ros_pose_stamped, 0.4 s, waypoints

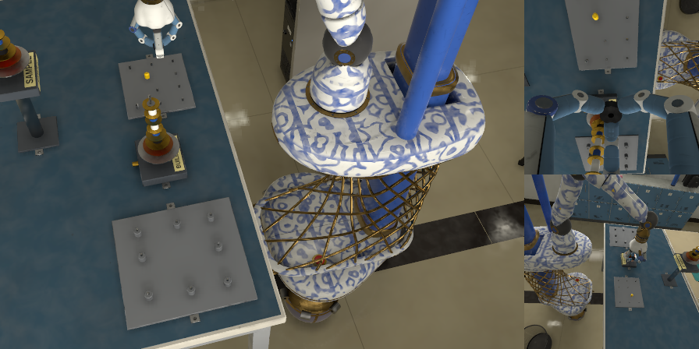R 471 -150 1021, 1 0 -100, -84 55 -1, 19, tips 0 -18 132, 15 8 132, -16 9 132. Base. Camera 531 942 2028, -17 -55 -82, -97 25 3
pose: {position: {x: 0.4705, y: -0.1496, z: 1.0210}, orientation: {x: -0.477, y: 0.879, z: -0.005, w: 0.004}}
gripper: {position: 0.0192}
thumb: {thumb_x: 0.0000, thumb_y: -0.0178, thumb_z: 0.1316}
index: {index_x: 0.0150, index_y: 0.0080, index_z: 0.1321}
middle: {middle_x: -0.0158, middle_y: 0.0087, middle_z: 0.1317}
base: {forward: 0.0000, left: 0.0000, turn_left: 0.000}

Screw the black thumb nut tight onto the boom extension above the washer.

pose: {position: {x: 0.4993, y: -0.0380, z: 1.0726}, orientation: {x: -0.601, y: 0.799, z: 0.002, w: 0.003}}
gripper: {position: 0.0042}
thumb: {thumb_x: 0.0000, thumb_y: -0.0140, thumb_z: 0.1294}
index: {index_x: 0.0088, index_y: 0.0050, index_z: 0.1287}
middle: {middle_x: -0.0094, middle_y: 0.0055, middle_z: 0.1283}
